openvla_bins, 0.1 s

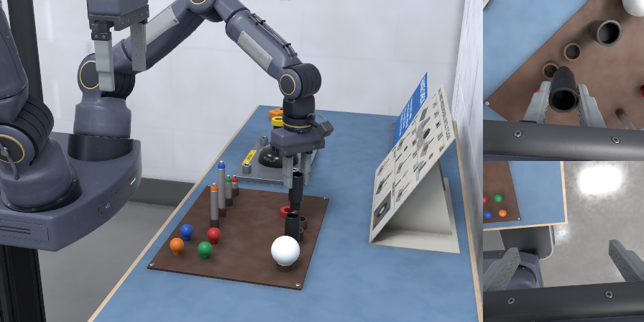R -177 -133 1010, -1 93 37, -24 36 -90, 110. L 120 42 1476, 0 93 37, -87 18 -45, 31. Base. Camera 1482, 1 -93 -37

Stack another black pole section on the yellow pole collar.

128 128 128 128 128 128 255 128 124 133 128 127 128 46 128 128 128
